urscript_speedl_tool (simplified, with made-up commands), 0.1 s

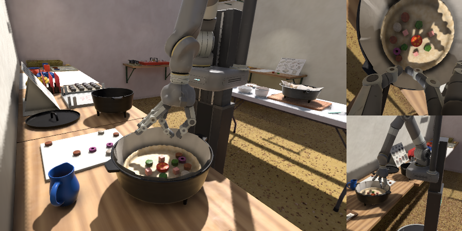R 20 293 615, -3 100 0, -100 -3 -9, 4, tips 0 -16 176, 30 125 157, 0 12 178, -30 122 160. Base. Camera 439, 2 35 94, 100 -5 0

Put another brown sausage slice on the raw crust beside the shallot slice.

speedl(in_tool([0.015, -0.049, 0.122, -0.02, 0.02, 0.27]), a=5)
rq_move(232)
set_thumb([0.000, 0.000, 0.000])
set_index([0.000, 0.000, 0.000])
set_middle([0.000, 0.000, 0.000])
set_ring([0.000, 0.000, 0.000])
set_base([0.000, 0.000, 0.00])
